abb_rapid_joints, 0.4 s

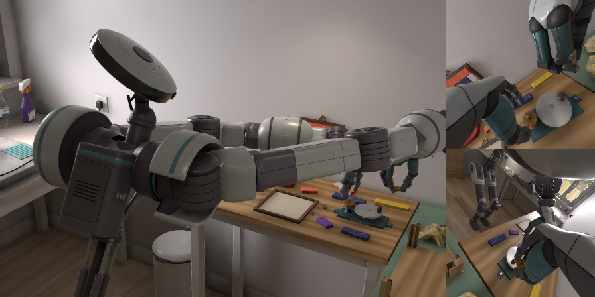R joints -55 135 67 34 140 -102 -122, 799 -562 155, 1 0 -100, -33 94 0, 14, tips 22 41 153, 34 72 154, 9 77 154. L joints 109 -16 -86 58 42 -80 75, 792 -397 102, 0 0 -100, -100 4 0, 56, tips 22 -20 153, 33 -96 155, 9 -97 155. Torso joints 405. Base. Camera -929 -847 1015, 80 45 -40, 49 -87 1
T_ROB_R: MoveAbsJ [-55.2,134.6,66.9,33.8,139.7,-102.5,-121.7], vmax, fine, tool0;
T_ROB_R: g_MoveTo 13.6;
T_ROB_R: Set_thumb [21.6,40.6,153.4];
T_ROB_R: Set_index [33.8,72.4,154.0];
T_ROB_R: Set_middle [8.5,76.8,154.4];
T_ROB_L: MoveAbsJ [109.0,-16.4,-85.6,58.0,41.7,-79.7,74.7], vmax, fine, tool0;
T_ROB_L: g_MoveTo 55.7;
T_ROB_L: Set_thumb [21.6,-20.2,152.9];
T_ROB_L: Set_index [33.5,-96.0,154.7];
T_ROB_L: Set_middle [8.6,-96.5,154.6];
Set_torso [405.1];
Set_base [0.0,0.0,0.0];

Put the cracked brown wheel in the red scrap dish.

T_ROB_R: MoveAbsJ [-55.1,134.5,66.9,34.0,139.7,-102.4,-121.6], vmax, fine, tool0;
T_ROB_R: g_MoveTo 0.0;
T_ROB_R: Set_thumb [22.0,51.8,150.4];
T_ROB_R: Set_index [32.7,68.4,152.7];
T_ROB_R: Set_middle [8.4,68.8,151.3];
T_ROB_L: MoveAbsJ [106.4,-17.9,-86.6,54.6,39.7,-77.1,74.7], vmax, fine, tool0;
T_ROB_L: g_MoveTo 55.9;
T_ROB_L: Set_thumb [21.7,-20.0,153.0];
T_ROB_L: Set_index [33.4,-96.1,154.7];
T_ROB_L: Set_middle [8.6,-96.6,154.5];
Set_base [-0.1,0.0,0.0];
